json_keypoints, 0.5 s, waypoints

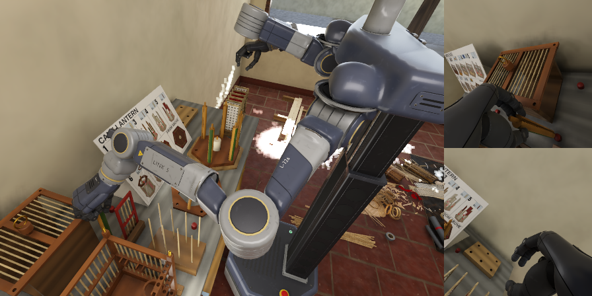R 409 -361 336, 36 7 -93, 91 19 36, 30, tips 15 24 124, 24 70 125, 6 69 125, -10 40 66, -21 39 60. L 577 447 192, 2 -1 -100, -66 -75 -1, 13, tips 14 -32 124, 23 -62 125, 6 -59 125, -10 -43 56, -22 -42 51. Base. Camera 209 693 735, 18 -74 -65, -95 -31 9
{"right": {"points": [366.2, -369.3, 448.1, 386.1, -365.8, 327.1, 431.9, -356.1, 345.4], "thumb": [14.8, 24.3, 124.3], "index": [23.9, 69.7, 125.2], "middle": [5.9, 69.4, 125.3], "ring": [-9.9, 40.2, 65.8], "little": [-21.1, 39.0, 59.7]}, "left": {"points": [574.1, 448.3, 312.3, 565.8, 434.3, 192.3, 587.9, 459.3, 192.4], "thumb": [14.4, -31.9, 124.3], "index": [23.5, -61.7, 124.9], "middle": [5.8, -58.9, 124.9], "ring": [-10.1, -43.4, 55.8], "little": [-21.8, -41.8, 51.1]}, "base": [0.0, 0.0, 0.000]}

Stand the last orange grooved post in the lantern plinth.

{"right": {"points": [366.0, -369.5, 447.9, 386.0, -366.0, 327.0, 431.8, -356.3, 345.3], "thumb": [14.5, 24.1, 124.3], "index": [23.9, 70.4, 125.2], "middle": [5.8, 69.1, 125.1], "ring": [-9.9, 40.3, 65.3], "little": [-20.8, 38.9, 59.8]}, "left": {"points": [574.1, 430.2, 312.5, 571.4, 423.1, 192.3, 584.6, 438.2, 192.8], "thumb": [15.3, -42.2, 121.3], "index": [22.9, -57.8, 124.3], "middle": [5.6, -53.6, 123.2], "ring": [-10.3, -43.7, 55.5], "little": [-21.4, -41.8, 51.1]}, "base": [0.4, 0.6, 0.000]}
